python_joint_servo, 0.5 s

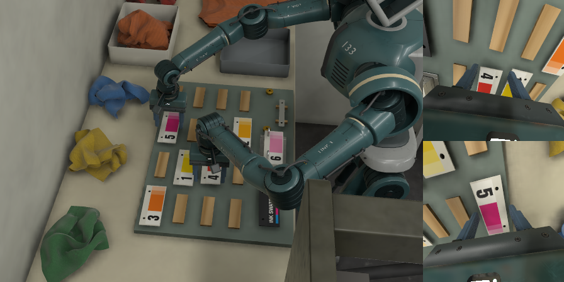R joints 79 -1 -105 33 -84 72 -52, 603 -58 48, 1 -1 -100, 100 -6 1, 66. L joints 70 40 -87 96 73 -82 -35, 465 176 66, 0 1 -100, 100 -3 0, 66. Torso joints 434. Base. Camera 439 1241 1334, 1 -69 -72, -100 -4 2
right.servo_j([1.378, -0.022, -1.841, 0.571, -1.462, 1.260, -0.906])
right.gripper.move(0.066)
left.servo_j([1.222, 0.695, -1.523, 1.671, 1.281, -1.428, -0.610])
left.gripper.move(0.066)
torso.move(0.434)
base.move(0.000, 0.000, 0.000)

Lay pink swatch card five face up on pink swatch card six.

right.servo_j([1.351, -0.044, -1.843, 0.522, -1.465, 1.244, -0.930])
